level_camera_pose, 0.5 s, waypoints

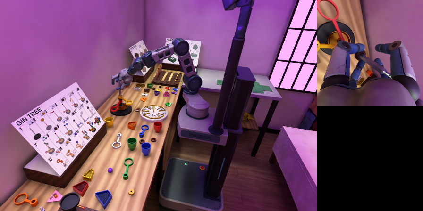R -275 581 1256, -63 72 28, -18 -50 85, 46, tips 0 -34 158, 32 0 157, 0 31 157, -34 0 158. Base. Camera 802, 2 51 86, 100 -4 0
R431645564437572528482450585046t500500500i500500500m500500500r500500500 B500500500

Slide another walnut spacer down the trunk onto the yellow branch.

R431658564437572528481450585045t500502499m500499500r502499499
